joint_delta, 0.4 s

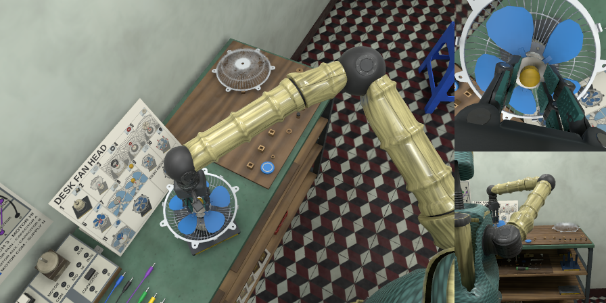R joints 118 18 71 96 -64 -78 -67, 706 86 173, 0 0 -100, 67 74 0, 37. Torso joints 559. Base. Camera 246 274 1201, 43 -30 -85, -71 -70 -11

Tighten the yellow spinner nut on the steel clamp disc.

R467510541501468470149485
